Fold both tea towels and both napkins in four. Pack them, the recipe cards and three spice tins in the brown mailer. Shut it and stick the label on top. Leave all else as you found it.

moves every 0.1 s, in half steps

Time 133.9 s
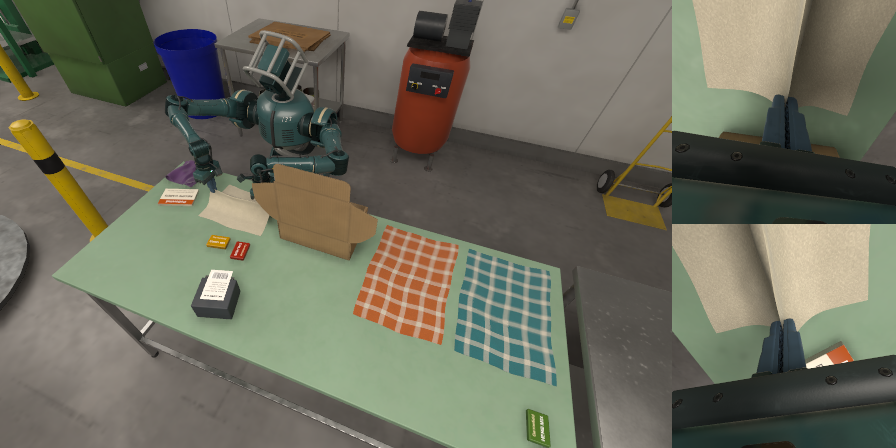C548 R374748517501600500461500408002e334686581 L435747493500600500539500592002e507702511

R501442502500494500500 L503444508500496500500
R501442502500494500500 L503442508500496500500e498468505
R501442502 L502442506500496500500e496466506
R501442502501498502500 L501442504500496500500
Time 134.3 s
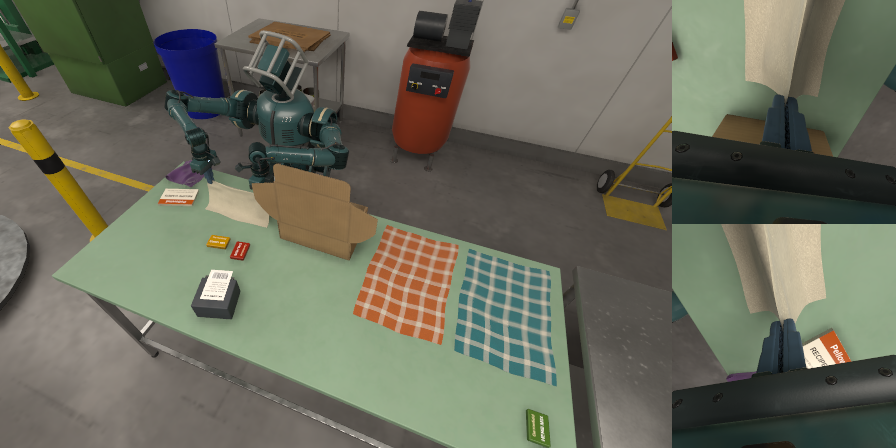C548 R374736518501600500464500407002e335681583 L436735494500600500536500593002e507696512

R500444500 L501444502
R502448499500498500500 L502448499
R500454500 L500454500e493464509
R500464500 L500462500e495464510
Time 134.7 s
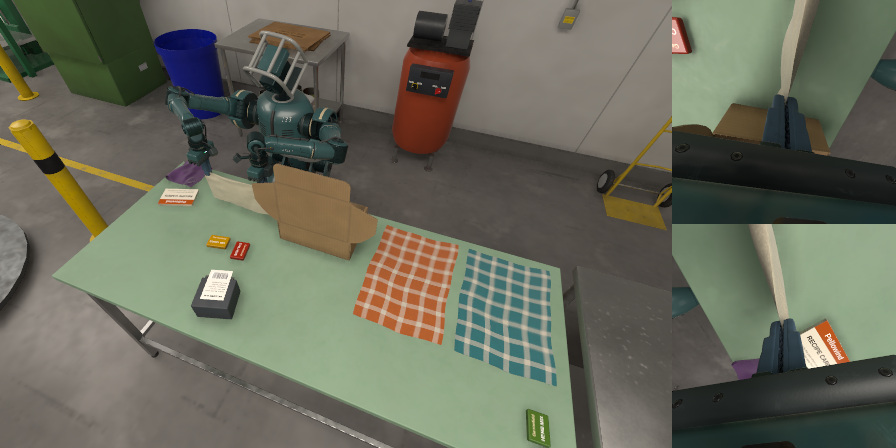C548 R374725518500600500464500407002e336677583 L436724494500600500536500593002e505690514

R500472500 L500472500e496472508
L500488500
R500496500
L500500500
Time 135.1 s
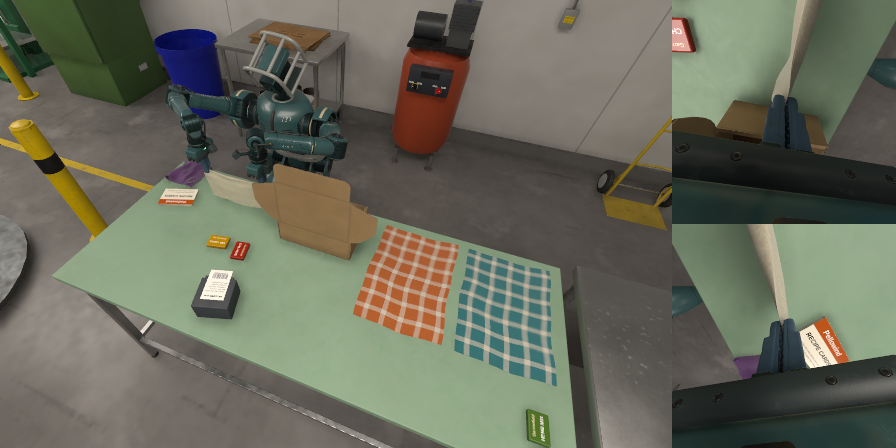C548 R374723518500600500465500406002e337675584 L436722494500600500536500593002e505687515

hold
hold
hold
R501510504 L502512506
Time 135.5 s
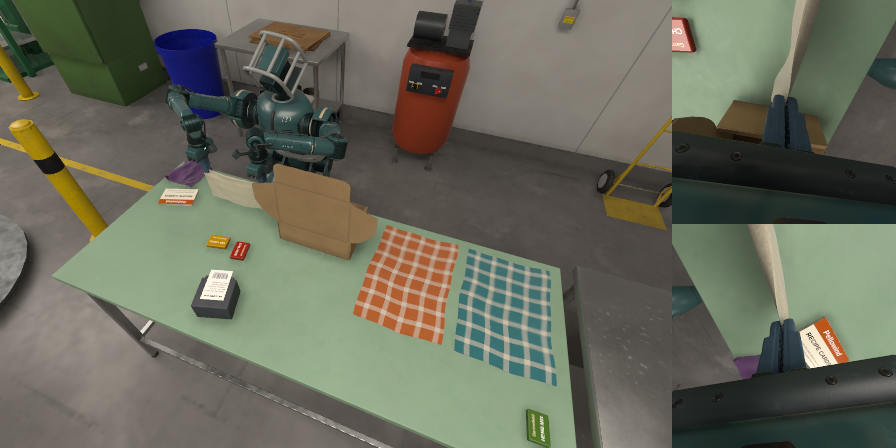C548 R374723518500600500465500407002e337675584 L436721494499600500535500593002e505687515

R504522511 L506524511
R507534519 L509534518
R509538526 L511538526
R511540532 L513538531
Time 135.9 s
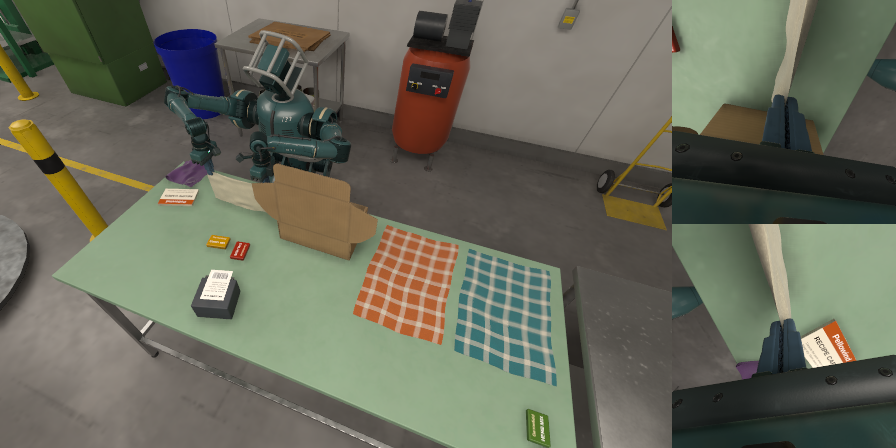C548 R376729522500600500465500406002e335677585 L437729499499600500535500593002e508690514

R515538537 L515536537
R516536539 L516534539
R515534542 L516534541e522508503
R514534540 L516534539
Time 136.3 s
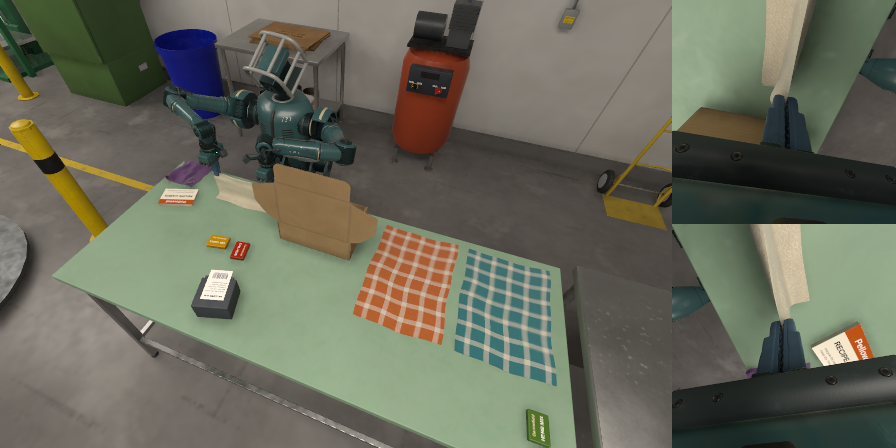C548 R379737530500600500465500406002e331679589 L440736507499600500535500594002e514693515

R516534539 L515534537
R515536537 L515538537
R513536536e493502511 L515538537
R513538536 L514538535
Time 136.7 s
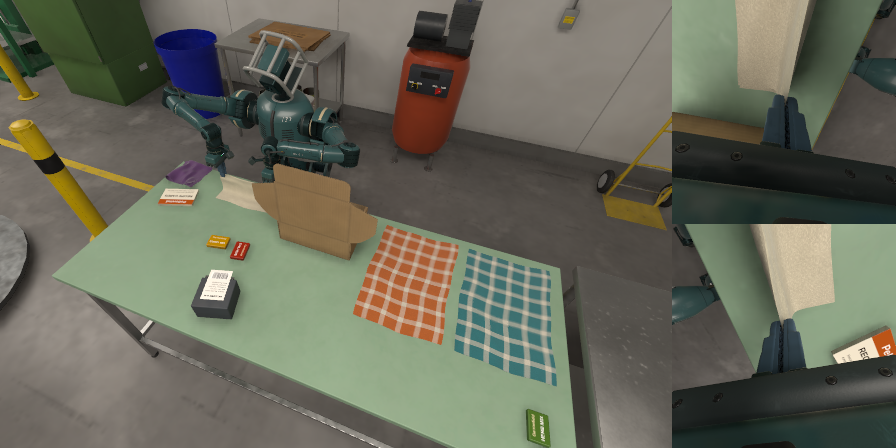C548 R382744538500600500465500406002e329681591 L443743515499600500535500594002e518696515

R513538536 L514538535
R513540536 L514538535
R513538536 L513538536
R512538534 L514538533
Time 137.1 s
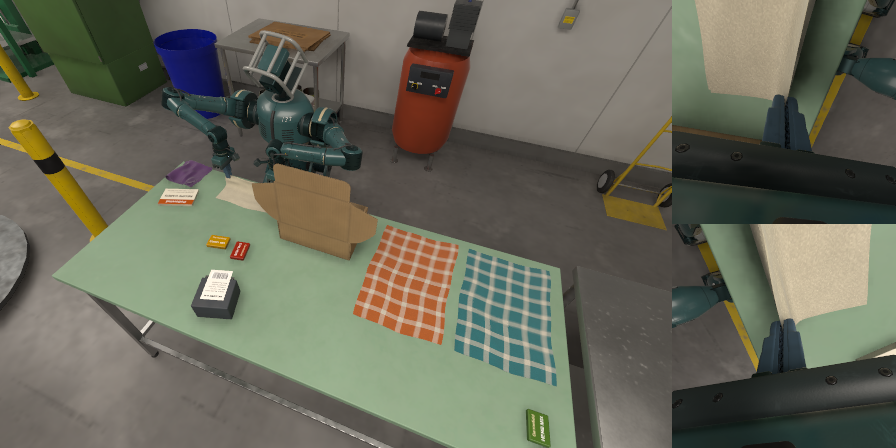C548 R384752545500600499465499406002e327683593 L446751522500600500535500594002e521699515

R512540534 L513538531e507510502
R511538532 L513536530e507508502
R509532526 L512532528
R507526521 L510526522
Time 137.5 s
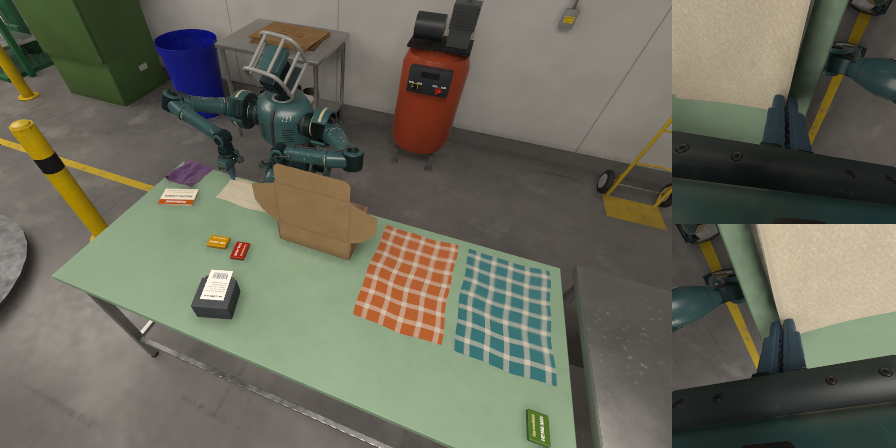C548 R387760551500600499465499406002e326685593 L448759528500600500536500593002e522701515

R505518515503502501500 L507520514
R503510509 L503510508
hold
L500500500
hold
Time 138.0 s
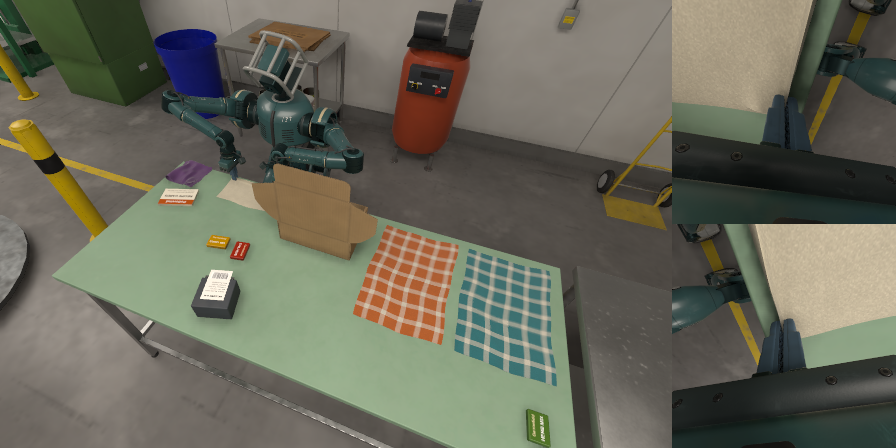C548 R387761553500600500464500407002e326686592 L449760529500600500535500593002e523703515

R500500500500500500518 L502500499500500500518
R500498500e501488504
Re503488503 L501498502
hold
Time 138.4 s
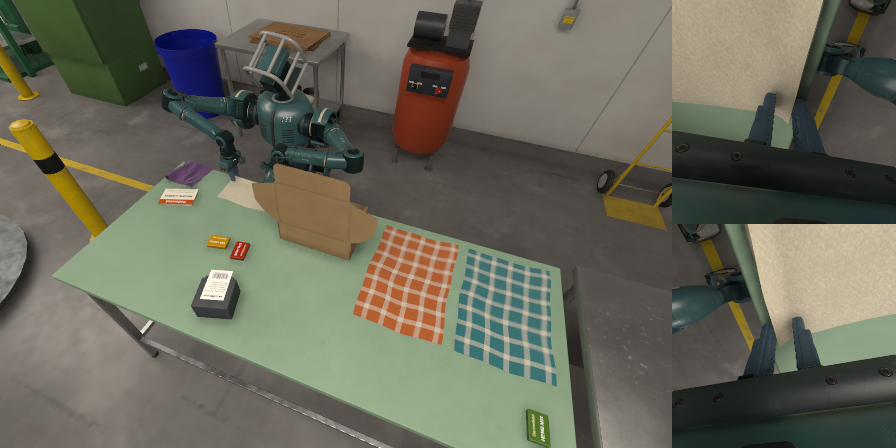C548 R387761553500600500464500407020e326684592 L449760530500600500535500594020e523703515

hold
hold
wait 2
R500474500500498500510 L499476498500500500510
R500450500500496500524 L499454498500498500524
